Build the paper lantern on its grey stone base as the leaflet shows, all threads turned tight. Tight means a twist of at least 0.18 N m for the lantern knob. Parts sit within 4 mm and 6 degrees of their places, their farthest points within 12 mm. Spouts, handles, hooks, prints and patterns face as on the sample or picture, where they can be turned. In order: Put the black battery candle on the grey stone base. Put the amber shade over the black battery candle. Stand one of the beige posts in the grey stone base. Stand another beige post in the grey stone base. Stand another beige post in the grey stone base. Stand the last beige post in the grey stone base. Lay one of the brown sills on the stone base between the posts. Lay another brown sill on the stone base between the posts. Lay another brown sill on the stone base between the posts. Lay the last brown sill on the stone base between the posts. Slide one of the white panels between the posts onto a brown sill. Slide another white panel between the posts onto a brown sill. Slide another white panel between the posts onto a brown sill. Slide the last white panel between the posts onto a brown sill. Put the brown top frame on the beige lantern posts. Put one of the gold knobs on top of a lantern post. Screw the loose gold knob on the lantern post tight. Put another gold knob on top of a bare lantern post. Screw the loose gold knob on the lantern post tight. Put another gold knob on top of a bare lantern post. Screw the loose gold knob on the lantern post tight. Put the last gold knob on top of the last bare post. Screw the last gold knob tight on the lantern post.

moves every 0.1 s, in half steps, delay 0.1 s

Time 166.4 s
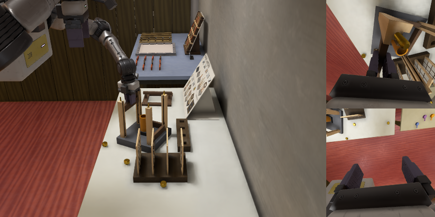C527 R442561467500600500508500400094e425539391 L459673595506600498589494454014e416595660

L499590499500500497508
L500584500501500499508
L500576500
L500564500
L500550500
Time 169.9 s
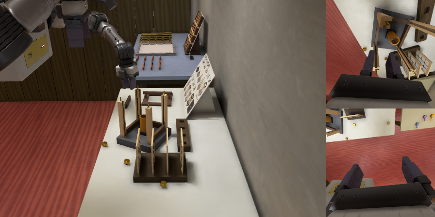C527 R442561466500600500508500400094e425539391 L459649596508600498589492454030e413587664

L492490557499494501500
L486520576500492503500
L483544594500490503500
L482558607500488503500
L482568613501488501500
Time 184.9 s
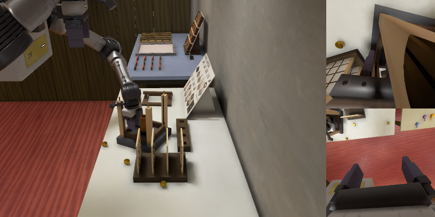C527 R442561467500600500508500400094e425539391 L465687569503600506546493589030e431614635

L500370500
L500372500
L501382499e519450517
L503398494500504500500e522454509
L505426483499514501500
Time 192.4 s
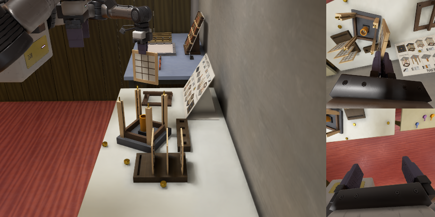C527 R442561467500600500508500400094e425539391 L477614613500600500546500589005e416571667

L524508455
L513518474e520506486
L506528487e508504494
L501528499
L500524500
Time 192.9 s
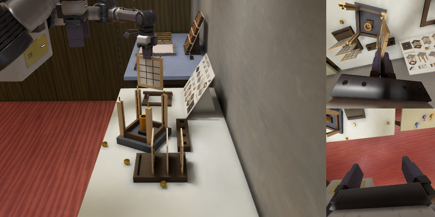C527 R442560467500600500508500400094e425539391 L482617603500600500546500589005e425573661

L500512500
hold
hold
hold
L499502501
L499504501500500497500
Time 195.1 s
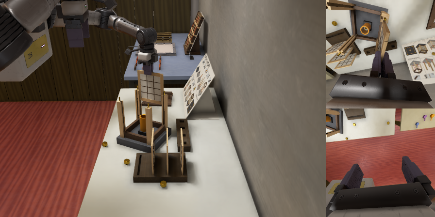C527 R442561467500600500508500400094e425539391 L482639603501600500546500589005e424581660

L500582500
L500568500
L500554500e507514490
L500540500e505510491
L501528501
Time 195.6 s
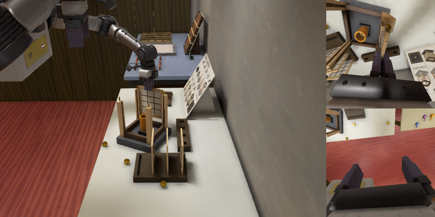C527 R442561467500600500508500400094e425539391 L482658603501600500546500589005e425589657

L500520500
L500516500
hold
hold
hold
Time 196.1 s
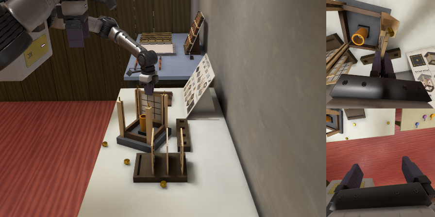C527 R442561467500600500508500400094e425539391 L482663603501600500546500589005e425591656

L500502500500500500521
hold
hold
hold
hold
hold
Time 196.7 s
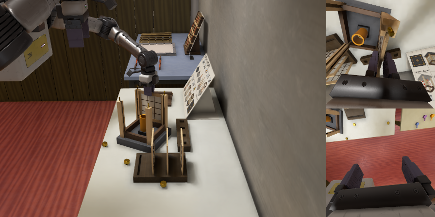C527 R442561467500600500508500400094e425539391 L482663603501600500546500589021e425591656

L500496500
L500482500
L500460500
L501436496500502500500
L502420489500506500500
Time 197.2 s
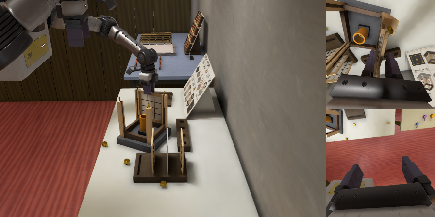C527 R442561466500600500508500400094e425539391 L482660603501600500546500589026e425590657

L504426469500514500500
L506446449500522500500
L507474417500532500500
L508498395500542500500e563512444
L510514378500550500500
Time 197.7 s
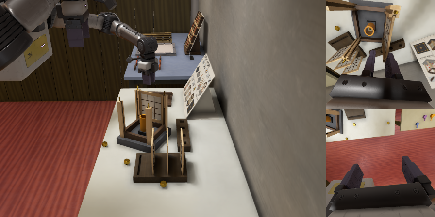C527 R442561467500600500508500400094e425539391 L483644593501600500559499581026e430586654

L513518372500554500500
L510522369501556501500
L511526370500554500500
L511540376499552501500
L510554383500548500500
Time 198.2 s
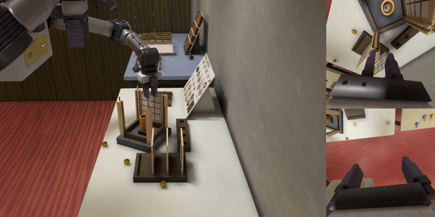C527 R442561466500600500508500400094e425539391 L486649560501600500589499545026e448592632

L507566393500544500500
L506570406500538500500e523528408
L506562425500532500500
L507548442499526499500
L503534460499518499500
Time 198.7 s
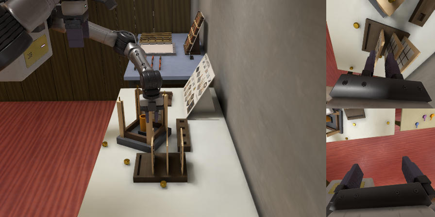C527 R442561466500600500508500400094e425539391 L488665534500600500600500509026e456600606

L503522476500510500500
L502510489500504500500
hold
hold
hold
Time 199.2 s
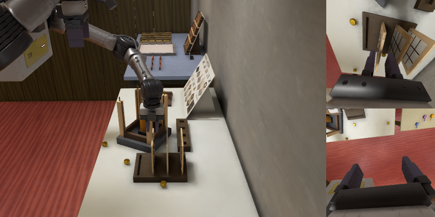C527 R442561466500600500508500400094e425539391 L489670527500600500600500500026e456603599

hold
L500512497
L500524492
L499534489
L501534487
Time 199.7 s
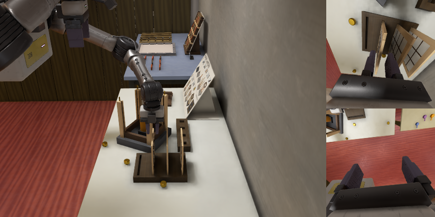C527 R442561467500600500508500400094e425539391 L489673526500600500600500500026e456604598

L501528490
L500518494
L500510497
L499504499
hold
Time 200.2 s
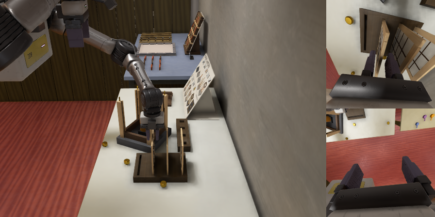C527 R442561467500600500508500400094e425539391 L489679525500600500600500500026e455607595

hold
L500500500500500500474
hold
hold
hold
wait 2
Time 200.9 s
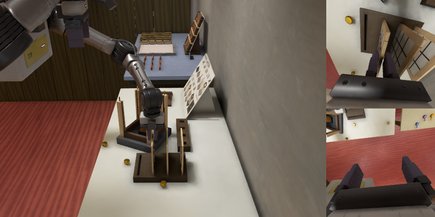C527 R442561467500600500508500400094e425539391 L488679525500600500600500500011e455607595

hold
hold
L500496500
L500480500
L501460501
L503432508500502500500
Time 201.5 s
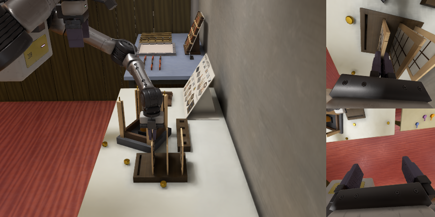C527 R442561466500600500508500400094e425539391 L488677524500600500600500500005e455607595

L508410518500504500500e519450536
L515396540500508500500
L520392561500514500500
L523398579500518500500
L528406589501520501500
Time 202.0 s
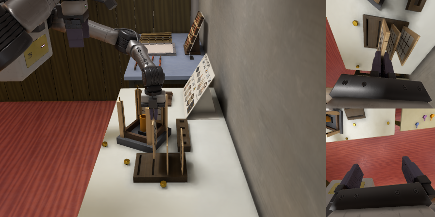C527 R442561466500600500508500400094e425539391 L491654532501600500600499494005e459594606

L531408592501520501500
L531408592500520500500
L529410593500520500500
L529410593500520500500
L529410593500520500500e479438559
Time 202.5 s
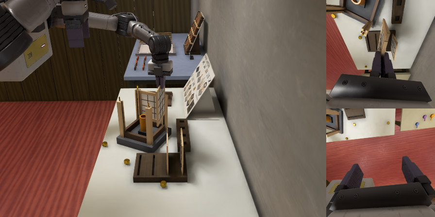C527 R442561467500600500508500400094e425539391 L498630555500600500597500476005e456580625

L529412590501520501500e477442552
L527418583501518501500
L524430572500516500500
L519456563500512500500
L517482553500510500500
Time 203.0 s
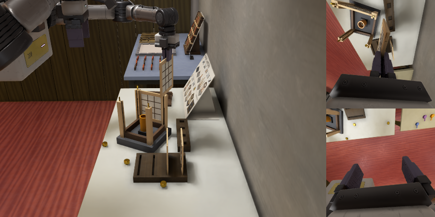C527 R442561467500600500508500400094e425539391 L505609578500600500592500460005e450567638

L512514538500508500500
L508536524500506500500
L503542511
L502532504
hold
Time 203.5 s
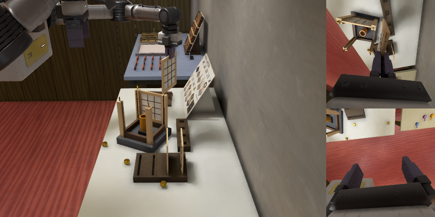C527 R442561466500600500508500400094e425539391 L508612587500600499589500454005e448569641

L500506500
hold
L500500500
L499498499
L485500492
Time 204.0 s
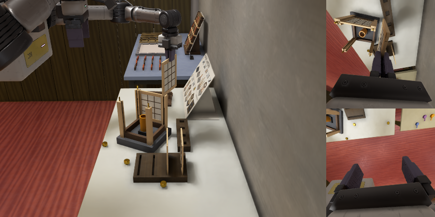C527 R442561467500600500508500400094e425539391 L508614587500600500589500454005e447570641

L469502483500502500500
L452504473
L443502465
L446504468501502501500e496500504
L458508475e497500503
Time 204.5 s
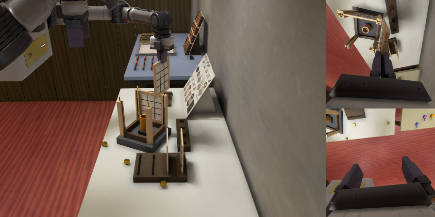C527 R442561467500600500508500400094e425539391 L498614581500600500588500453005e446570643

L475518486e497504503
L488526492500500500500
L497528497
L500522500
L500514500
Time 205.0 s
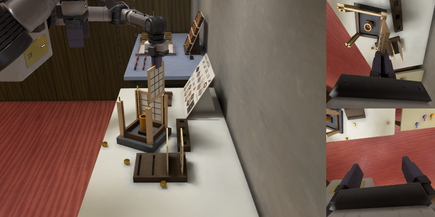C527 R442561466500600500508500400094e425539391 L493620578500600500588500453005e445572644

hold
L500500500
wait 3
L500502500499500499500
L499506501
L499510501
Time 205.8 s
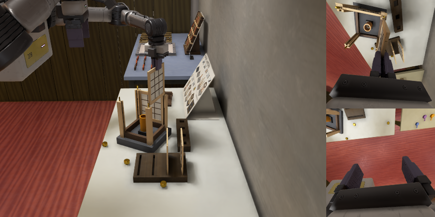C527 R442561467500600500508500400094e425539391 L493621578500600500588500453005e445573644

L500512500
L500512500
L500512500
L500510500
L500506500
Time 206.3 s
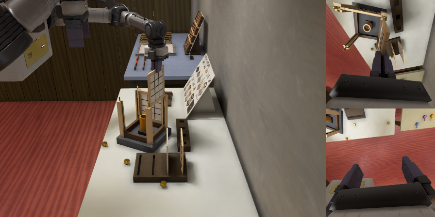C527 R442561467500600500508500400094e425539391 L493624578500600500588500453005e445574644

hold
hold
L500514500
L500532500
L500554500
L500566500500498500500
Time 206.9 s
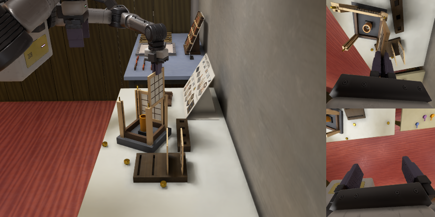C527 R442561467500600500508500400094e425539391 L493628578500600500588500453005e444576644

L500580500
L499588499
L499588499
L500580500e499532486
L500568500e501524487
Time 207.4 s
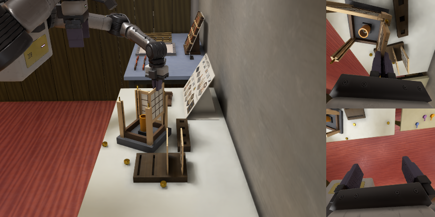C527 R442561466500600500508500400094e425539391 L493648578500600500588500453005e444586641

L500556500
L500540500
L500528500
L501520501
L500516500
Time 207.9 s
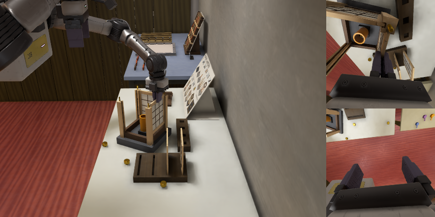C527 R442561467500600500508500400094e425539391 L493661578500600500588500453005e444591639

hold
L500502500
hold
hold
L500502500500500500521
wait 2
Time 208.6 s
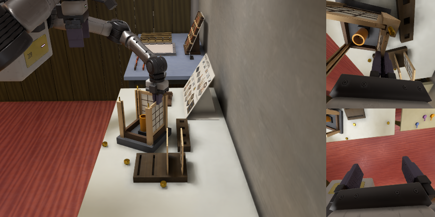C527 R442561467500600500508500400094e425539391 L493663578500600500588500453005e443592638

hold
hold
hold
L500488500
L500472500
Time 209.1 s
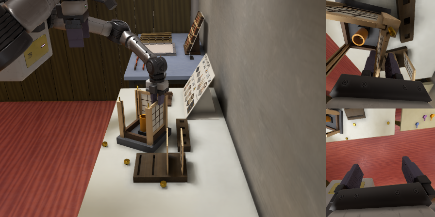C527 R442561467500600500508500400094e425539391 L493664578500600500588500453026e443592638

L501448501
L500428500
L501426496500498500500
L504438487500496500500
L507466468501492501500
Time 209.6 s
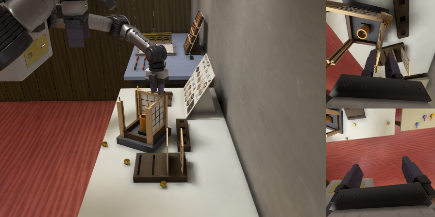C527 R442561467500600500508500400094e425539391 L493648578501600500589499454026e444586641

L510494450501486501500
L514522427500480500500e535516443
L519544410500476500500e540528423
L521556395500474500500e539538409
L522562388500470500500e535546395
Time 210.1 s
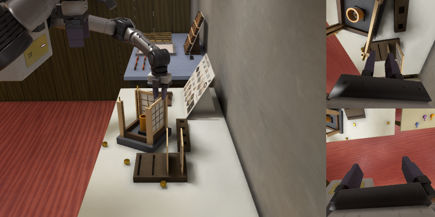C527 R442561467500600500508500400094e425538391 L497651561500600500595500469026e451588629

L522562391500470500500e528544391
L522558394499472499500e519542391
L520550408499476499500e513534402
L514542424500480500500e508526413
L513530447500484500500
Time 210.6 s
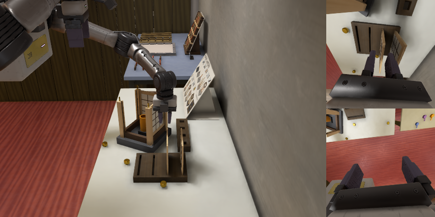C527 R442561466500600500508500400094e425539391 L502666534499600500600501493026e458599602

L509520463499490499500
L505512480500494497500
L501506493
hold
hold
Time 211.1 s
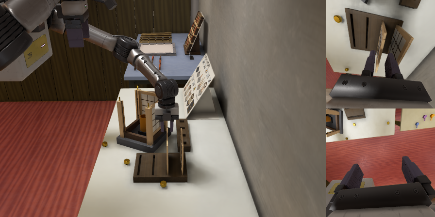C527 R442561467500600500508500400094e425539391 L504670527500600500600500500026e458602591

L501512496
L501524490
L499534489499500501500
L501534490
L502528491
L501518493
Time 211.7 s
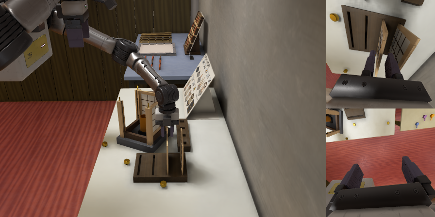C527 R442561467500600500508500400094e425539391 L504676525500600500600500500026e457605587

L501508496
hold
hold
L500500500500500500474
hold
hold
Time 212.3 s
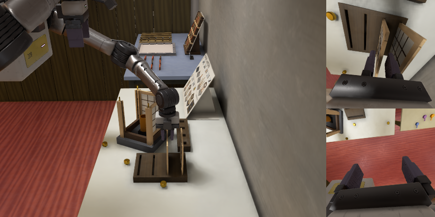C527 R442561467500600500508500400094e425539391 L504679524500600500600500500026e456606585

hold
hold
hold
hold
hold
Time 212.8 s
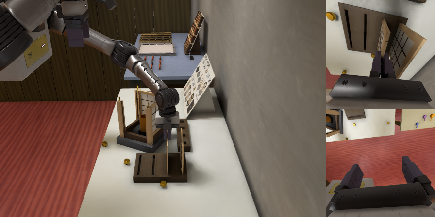C527 R442561467500600500508500400094e425539391 L504679524500600500600500500005e456606585

L500496500
L500480500
L499458501
L499428507500502500500
L495406517e520452547
L488390535501506501500
